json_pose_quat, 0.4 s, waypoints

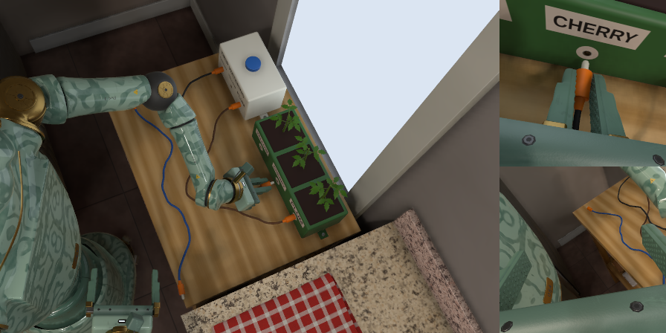R 295 -68 346, -11 95 -30, 98 6 -16, 110. L 609 254 49, 72 36 -59, 44 -90 0, 15. Base. Camera 458 -247 1460, 7 36 -93, 100 4 9
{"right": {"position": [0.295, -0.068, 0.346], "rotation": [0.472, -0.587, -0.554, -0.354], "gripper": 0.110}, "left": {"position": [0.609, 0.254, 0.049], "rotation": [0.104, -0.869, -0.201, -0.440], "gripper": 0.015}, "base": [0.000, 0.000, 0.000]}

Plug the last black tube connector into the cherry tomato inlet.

{"right": {"position": [0.294, -0.068, 0.346]}, "left": {"position": [0.619, 0.257, 0.050], "rotation": [0.102, -0.870, -0.199, -0.440], "gripper": 0.000}}
